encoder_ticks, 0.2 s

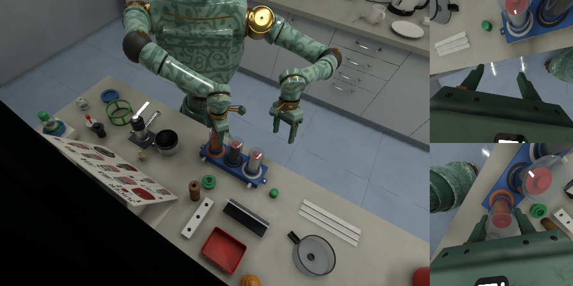R joints 115 -10 -117 74 136 -79 167, 463 99 144, 0 1 -100, 93 37 0, 56. L joints 59 69 -45 123 102 -113 -155, 470 350 176, 32 8 -94, -79 -52 -31, 72. Torso joints 288. Base. Camera 1021 99 898, -57 -1 -82, -5 100 3
3352,1929,720,2895,3601,1153,3947,56,2717,2828,1531,3450,3206,758,288,72,288,0,0,2048

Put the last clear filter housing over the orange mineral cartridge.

3358,1938,722,2915,3582,1172,3951,66,2716,2828,1531,3450,3206,759,288,72,288,0,0,2048
